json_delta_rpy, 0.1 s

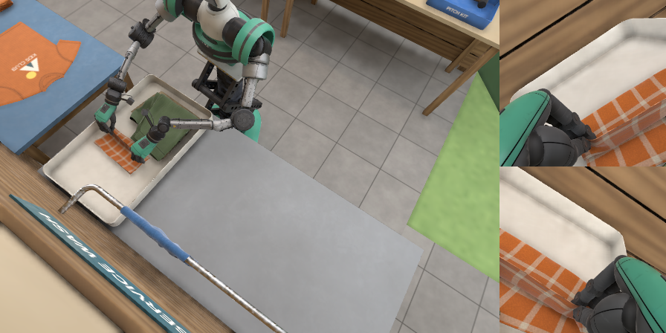R 644 -136 44, 23 15 -96, 97 5 24, 0, tips 15 47 123, 22 52 126, 4 49 126, -13 47 122, -28 49 109. L 645 57 51, 24 -20 -95, -97 5 -26, 0, tips 14 -50 122, 23 -53 126, 5 -52 126, -13 -47 122, -28 -49 109. Base. Camera 789 758 1234, -34 -23 -91, -65 75 6

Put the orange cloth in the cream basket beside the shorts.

{"right": {"position": {"x": -1.0, "y": 0.0, "z": -2.0}}, "left": {"position": {"x": -1.0, "y": 0.1, "z": -2.0}, "rotation": {"roll": 0.4, "pitch": -0.1, "yaw": 0.4}}}
